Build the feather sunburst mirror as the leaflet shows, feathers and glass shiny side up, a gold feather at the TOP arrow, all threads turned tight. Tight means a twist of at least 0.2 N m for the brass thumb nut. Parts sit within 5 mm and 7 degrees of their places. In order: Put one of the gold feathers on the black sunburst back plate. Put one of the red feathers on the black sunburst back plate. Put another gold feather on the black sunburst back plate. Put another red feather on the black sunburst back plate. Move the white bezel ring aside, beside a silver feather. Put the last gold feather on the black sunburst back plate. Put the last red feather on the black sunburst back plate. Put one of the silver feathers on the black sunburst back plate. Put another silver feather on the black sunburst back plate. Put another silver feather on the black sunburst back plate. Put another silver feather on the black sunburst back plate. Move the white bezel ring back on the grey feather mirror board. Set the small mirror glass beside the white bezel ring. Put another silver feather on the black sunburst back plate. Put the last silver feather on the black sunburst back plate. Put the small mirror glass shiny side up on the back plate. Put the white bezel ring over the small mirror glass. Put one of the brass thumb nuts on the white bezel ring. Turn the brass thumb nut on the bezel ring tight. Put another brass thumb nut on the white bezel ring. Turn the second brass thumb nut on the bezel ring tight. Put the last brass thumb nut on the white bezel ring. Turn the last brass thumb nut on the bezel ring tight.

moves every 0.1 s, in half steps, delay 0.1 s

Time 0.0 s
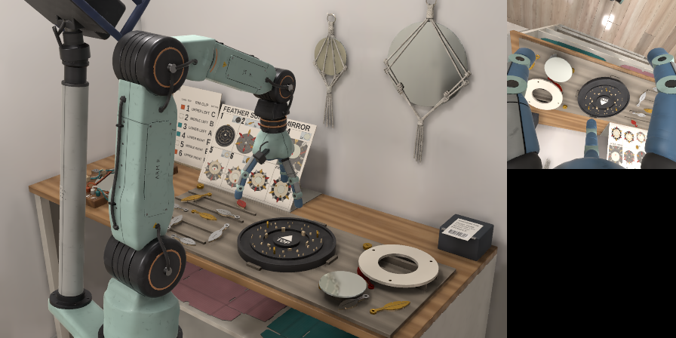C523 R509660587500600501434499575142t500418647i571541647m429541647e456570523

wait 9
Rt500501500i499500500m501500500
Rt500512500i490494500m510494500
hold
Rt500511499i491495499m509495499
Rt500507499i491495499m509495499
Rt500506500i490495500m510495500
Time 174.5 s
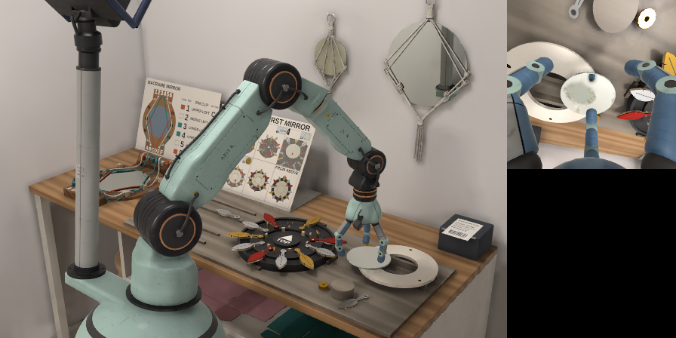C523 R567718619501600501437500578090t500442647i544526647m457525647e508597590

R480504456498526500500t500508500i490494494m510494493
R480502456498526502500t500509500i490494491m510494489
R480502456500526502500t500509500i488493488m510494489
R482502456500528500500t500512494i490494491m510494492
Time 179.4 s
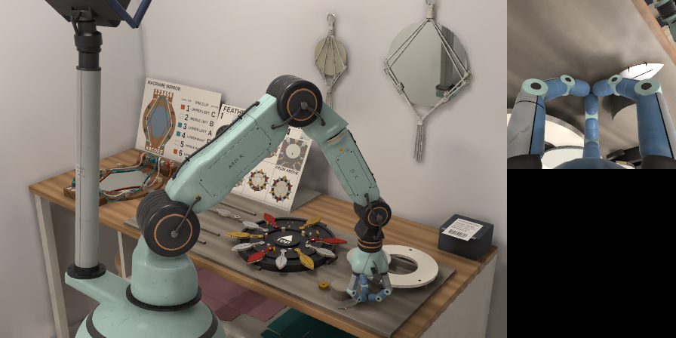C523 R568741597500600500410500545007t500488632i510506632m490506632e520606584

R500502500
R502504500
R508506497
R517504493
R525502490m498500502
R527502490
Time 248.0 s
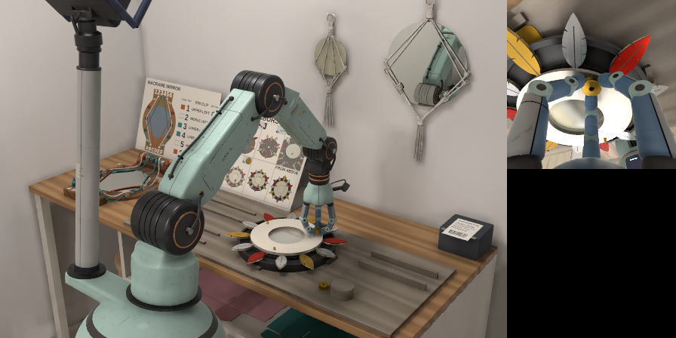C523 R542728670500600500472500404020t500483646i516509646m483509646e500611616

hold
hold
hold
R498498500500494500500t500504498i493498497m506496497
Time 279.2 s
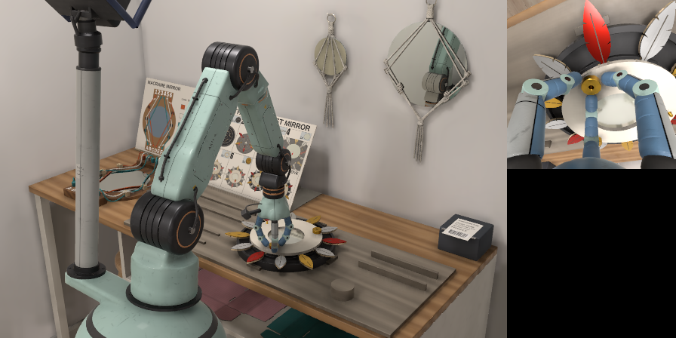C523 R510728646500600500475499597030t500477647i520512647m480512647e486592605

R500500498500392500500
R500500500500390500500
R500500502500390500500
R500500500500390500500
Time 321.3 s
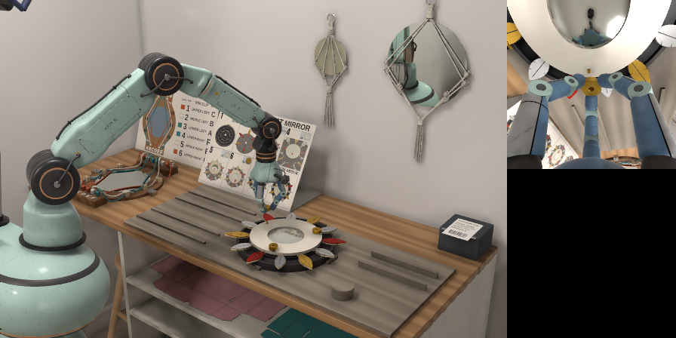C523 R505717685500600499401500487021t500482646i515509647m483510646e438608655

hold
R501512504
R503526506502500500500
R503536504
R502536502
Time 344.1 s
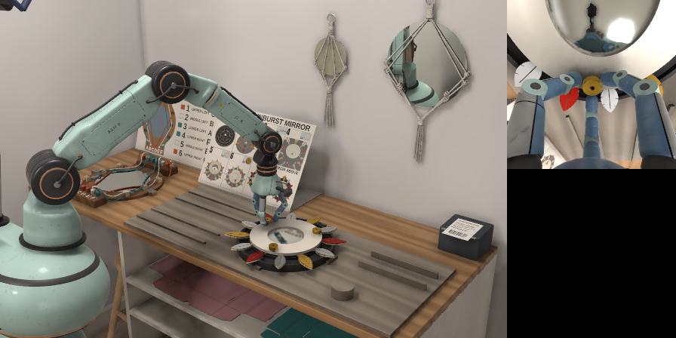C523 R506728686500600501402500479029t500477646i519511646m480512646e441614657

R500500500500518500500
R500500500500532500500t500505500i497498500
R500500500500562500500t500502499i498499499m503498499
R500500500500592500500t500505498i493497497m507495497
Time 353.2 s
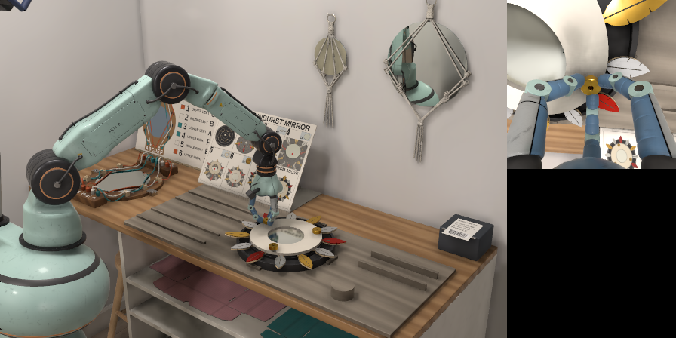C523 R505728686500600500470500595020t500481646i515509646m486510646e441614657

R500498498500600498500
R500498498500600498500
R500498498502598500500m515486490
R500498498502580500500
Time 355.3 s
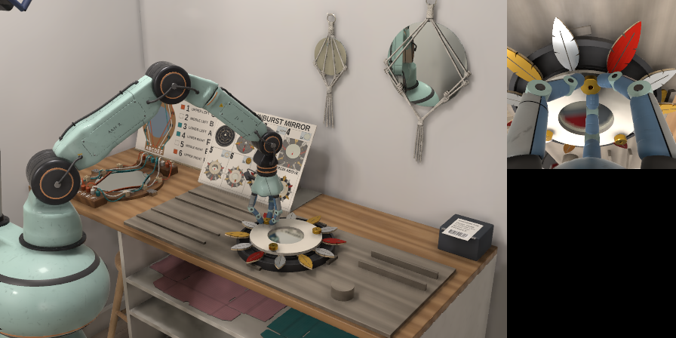C523 R506728686500600500599500516020t500481646i515508646m486510646e441614657

R498500500500526500500t500514493i483493491m512481489
R498500500500528500500
R498500500500528500500
R498500500500528500500
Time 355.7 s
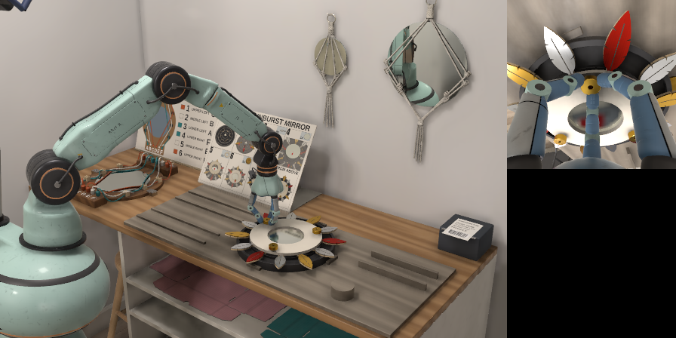C523 R506728686500600500600500497020t500481646i516507646m486510646e441614657

R498500500500526500500
R498500500500520500500i483495491m511480489
R498500500500514500500
R498498502500512500500
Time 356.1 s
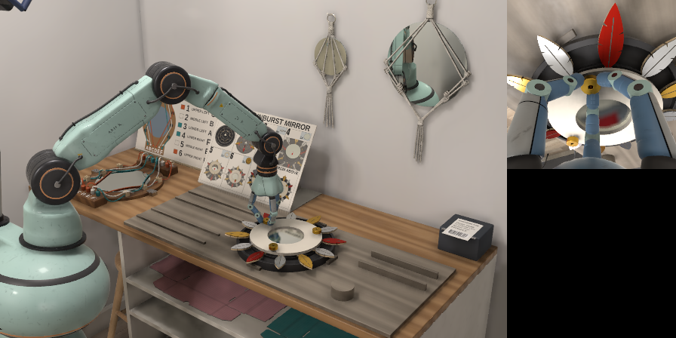C523 R506728686500600500599500483020t500481646i517507646m486510646e441614657

R498498502500512500500
R498500502500510500500i481496491
R498500502500510500500
R500500502500510498500i479495490m513490492
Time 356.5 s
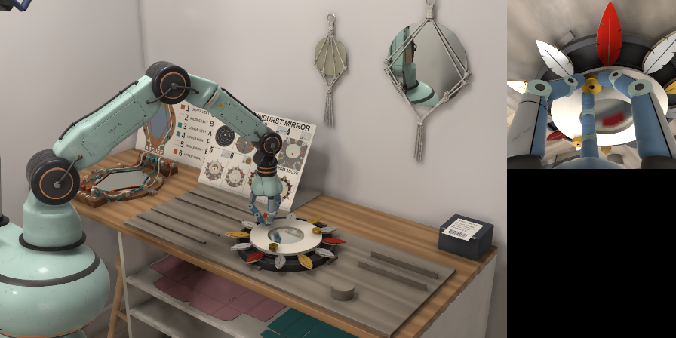C523 R505728686500600500597500476020t500482646i517507646m484503645e441614657

R500498502500510498500
R500498502500510500500
R502500502500512500500m514490492
R502500502500512500500
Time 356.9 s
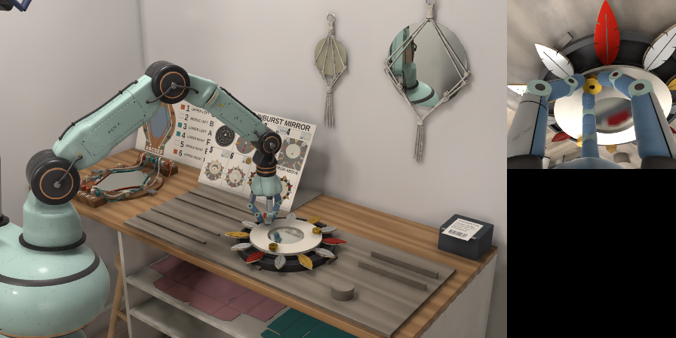C523 R505728686500600500595500469020t500482646i518507647m484504645e441614657

R503498504500510500500
R503500504500510500500i478496490m514491492
R502500502502510500500
R500498502502512500500
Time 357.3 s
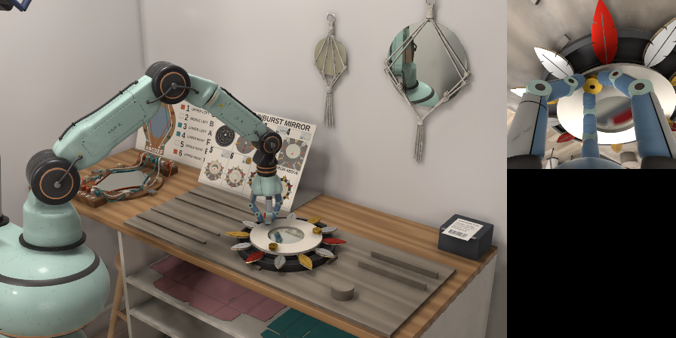C523 R505728686500600500593500464020t500482646i519507647m485505646e441614657

R500500502500512500500
R502500502500510500500
R502500502500512500500t501513494i476497490m513490492
R502500502500518500500
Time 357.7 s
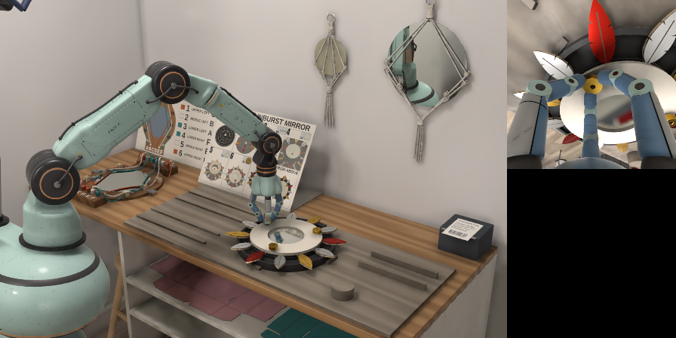C523 R505728686500600500590500457020t500482646i519506647m486507646e441614657

R502500502500524500500
R502500502500528500500t501513494i475499489
R502500500500526500500t501513494m514487491
R502500498500516500500
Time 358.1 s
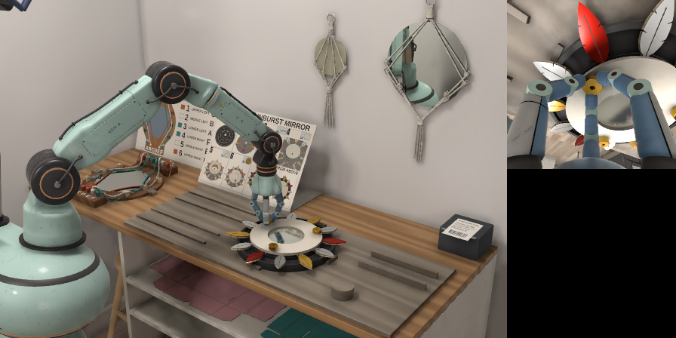C523 R505728686500600500581500441019t500483646i518505647m485509646e441614657

hold
Rt501512494i475502489
hold
R502500498500500498500t501509496i481499492m512490493
R502500498500490500500t500503499i494500498m504496498
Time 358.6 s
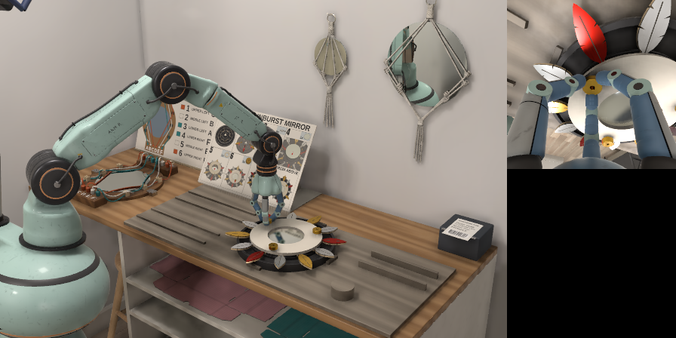C523 R505728686500600500580500440020t500483646i518505647m485509646e441614657

R502500498500480500500t500499500i501501500m499500500
R502500498500484500500t500497500i503502500m497501500
Rt500496500i504503500m496503500
Rt500493500i505506500m493504500
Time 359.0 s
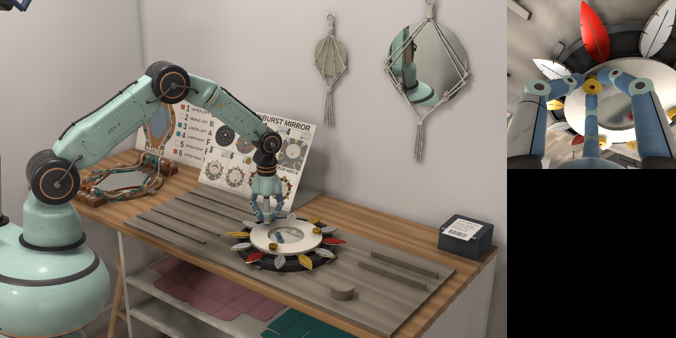C523 R505728686500600500586500449026t500479646i521506647m482510646e441614657

Rt500492500i503506500m495503500
Rt500496500i501505500
R500496500t500495500i503505500m495503500
R498480500t500485500i514510500m486508500
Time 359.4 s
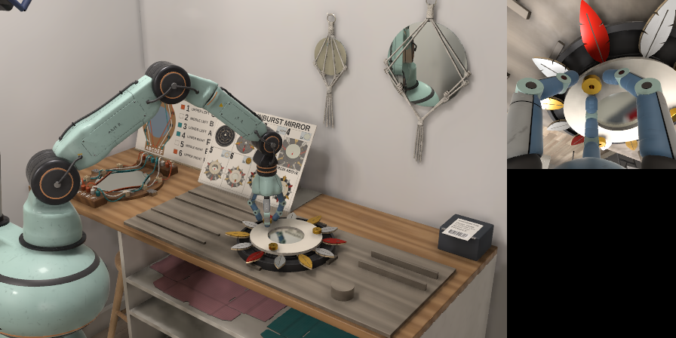C523 R506728686500600500586500448038t500473646i524513647m477514647e441614657

R496458499t500479500i518511500m481511500
R485436492t500483500
R469422484500496500500
R446424474500488500500
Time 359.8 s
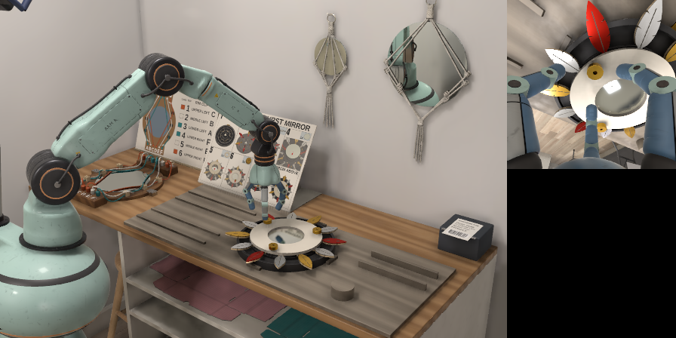C523 R502715684501600500586500450078t500453646i540523647m459524647e435604654

R426434464500480500500
R417440459498480502500i501501500
R415444458498480502500
R420450461498482502500
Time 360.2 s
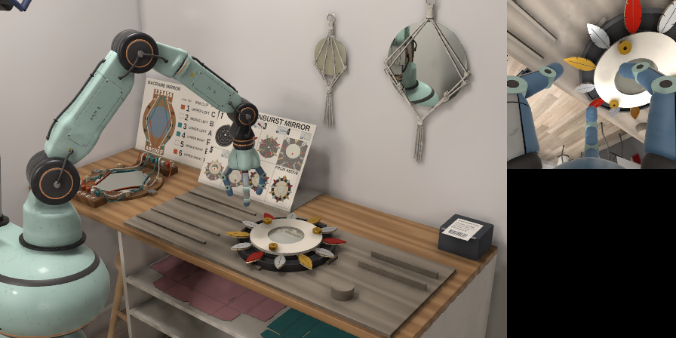C523 R485701676501600501593499463080t500452646i541524647m458524647e419588647

R428456466498486502500
R448468473498488502500
R465478481498492502500
R482490490
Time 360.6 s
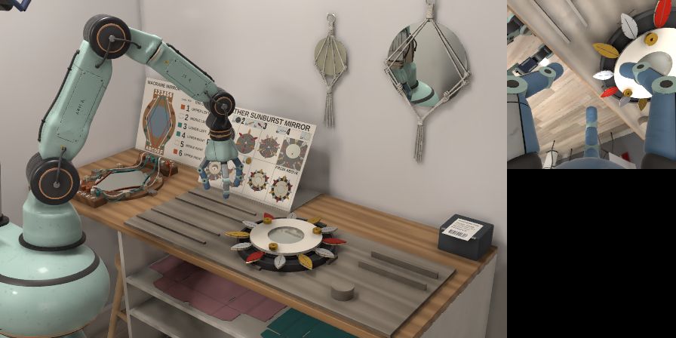C523 R473694670501600500596499471080t500452646i542524647m458524647e407580642

hold
hold
hold
hold
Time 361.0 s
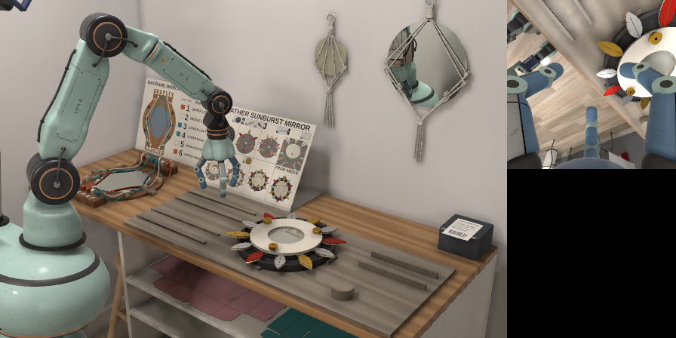C523 R472693669500600500596500471080t500452646i542524647m458524647e407580642

hold
hold
hold
hold
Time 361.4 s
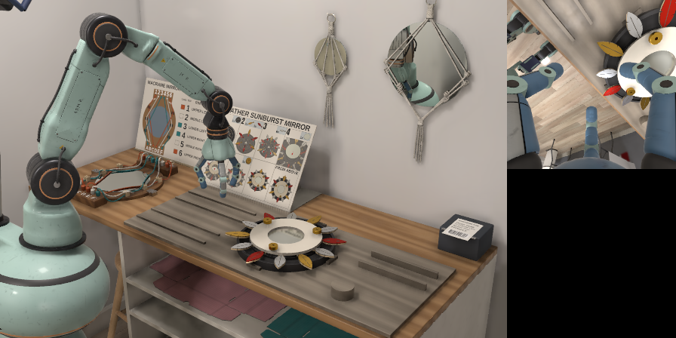C523 R472693669500600500596500471080t500452646i542524647m458524647e407580642

hold
hold
hold
hold
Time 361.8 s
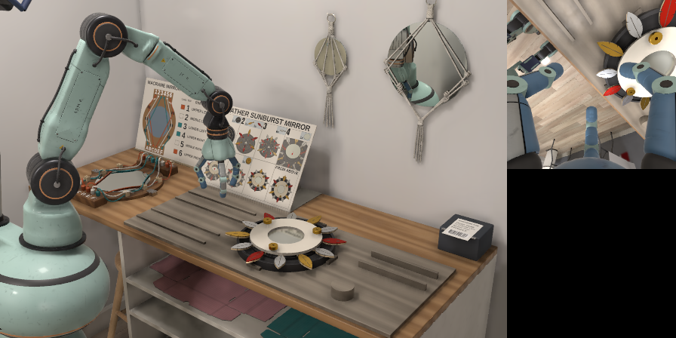C523 R472693669500600500596500471080t500452646i542524647m458524647e407580642

done
